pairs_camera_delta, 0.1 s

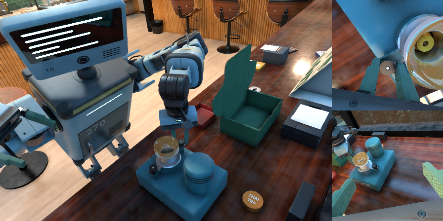R -306 73 512, 94 34 7, -18 66 -73, 110. L 48 100 721, 12 80 59, -99 13 2, 26. Base. Camera 650, -12 -79 -60

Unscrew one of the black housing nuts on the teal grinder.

R: position x=+0 y=+0 z=+0 | L: position x=+0 y=-2 z=-1 rotation rx=+1.6 ry=+10.9 rz=+8.2 grip=+15 | base forward=+0 left=+0 turn_left=+0.0
